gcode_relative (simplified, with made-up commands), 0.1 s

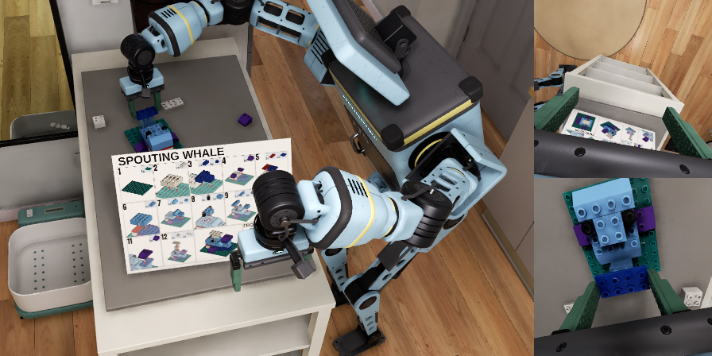R 608 -405 104, -1 0 -100, 99 12 -1, 62. L 583 396 380, 0 0 -100, 100 -10 0, 110. Base. Camera 872 918 1296, -30 -60 -74, -92 39 6

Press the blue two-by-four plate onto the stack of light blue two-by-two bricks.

T1 G91 G1 X-0.4 Y-0.7 Z-2.5 A0.0 B0.0 C0.0 S52.5
